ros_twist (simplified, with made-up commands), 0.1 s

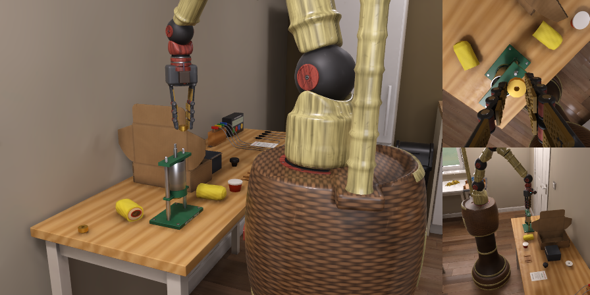R 445 -327 1164, 0 0 -100, -87 -49 0, 27. Base. Camera 83 917 1432, 18 -95 -26, -98 -19 -1

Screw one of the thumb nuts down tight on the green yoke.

twist: {linear: {x: 0.008, y: -0.005, z: -0.118}, angular: {x: 0.08, y: -0.04, z: 0.00}}
gripper: {position: 0.022}
cmd_vel: {linear: {x: 0.000, y: 0.000}, angular: {z: 0.00}}
